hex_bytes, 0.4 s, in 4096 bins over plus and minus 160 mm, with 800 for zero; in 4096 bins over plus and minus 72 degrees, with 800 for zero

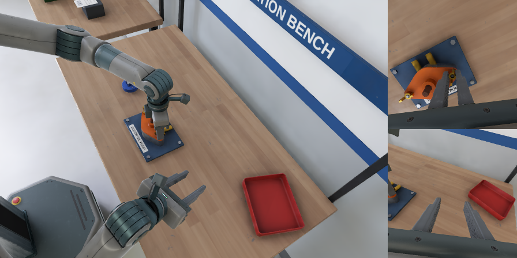R 51 722 317, 54 57 61, 75 0 -66, 55. L -62 835 554, 0 100 0, 22 0 -98, 16. Camera 910, 6 82 57, 100 -8 0

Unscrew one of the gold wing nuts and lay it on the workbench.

80080080180080080091D7FE8077D4800800800FF5
